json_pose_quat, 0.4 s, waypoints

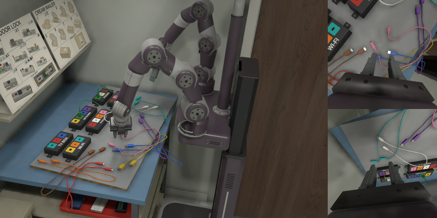R 335 -260 207, 25 -2 -97, 8 100 0, 36. L 389 193 116, 16 -42 -89, -93 -37 0, 36. Base. Camera -19 1512 1074, 14 -85 -51, -98 -19 6
{"right": {"position": [0.335, -0.260, 0.207], "rotation": [0.127, 0.042, 0.991, -0.003], "gripper": 0.036}, "left": {"position": [0.389, 0.193, 0.116], "rotation": [0.131, 0.805, -0.546, 0.189], "gripper": 0.036}, "base": [0.000, 0.000, 0.000]}

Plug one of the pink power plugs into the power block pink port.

{"right": {"position": [0.334, -0.260, 0.207], "rotation": [0.127, 0.042, 0.991, -0.004]}, "left": {"position": [0.405, 0.179, 0.098], "rotation": [0.119, 0.881, -0.359, 0.284]}}
